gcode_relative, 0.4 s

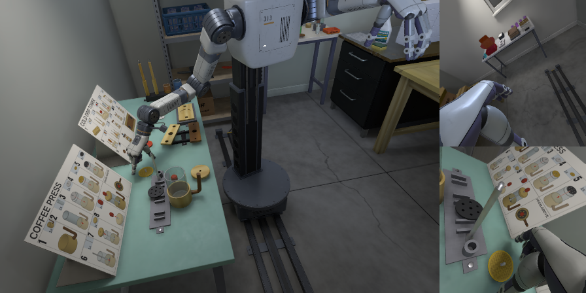R 114 -651 48, 1 -1 -100, 50 -87 2, 72, tips 15 -12 123, 15 105 124, 6 44 74, -10 40 66, -22 39 59. L 610 -13 544, 0 0 -100, -100 0 0, 96, tips 15 12 123, 21 -106 124, 4 -106 125, -13 -107 122, -28 -104 102. Base. Camera 1015 -647 776, -72 29 -63, 43 90 -8

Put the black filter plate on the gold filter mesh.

T1 G91 G1 X0.1 Y-0.6 Z49.9 A0.0 B0.0 C0.0 S52.7
T1 M100 (thumb) 0.1 14.0 2.0
T1 M100 (index) 0.1 -10.3 2.4
